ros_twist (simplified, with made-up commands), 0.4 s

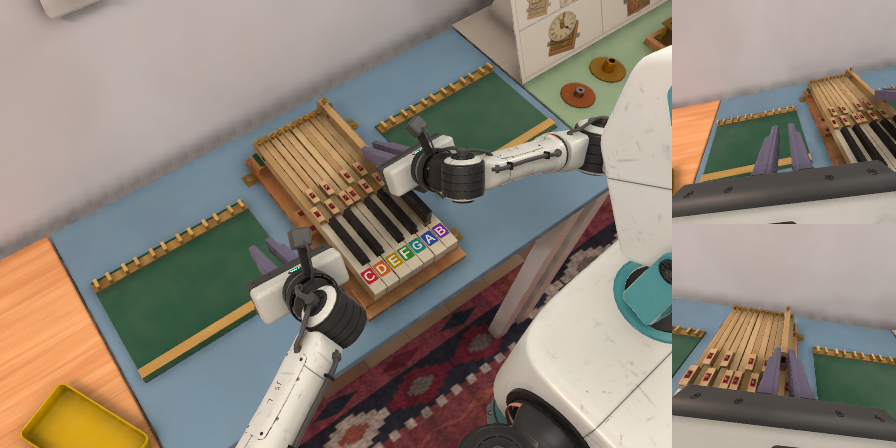R 584 -60 965, 81 -6 -59, -7 -100 0, 13. L 507 235 1028, 79 -11 -60, -14 -99 0, 17. Base. Camera 72 448 1870, 41 -33 -85, -63 -78 0

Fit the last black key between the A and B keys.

right_twist: {linear: {x: 0.000, y: 0.000, z: -0.024}, angular: {x: 0.00, y: 0.00, z: 0.00}}
right_gripper: {position: 0.000}
left_twist: {linear: {x: 0.000, y: 0.000, z: 0.000}, angular: {x: 0.00, y: 0.00, z: 0.00}}
left_gripper: {position: 0.017}
cmd_vel: {linear: {x: 0.000, y: 0.000}, angular: {z: 0.000}}
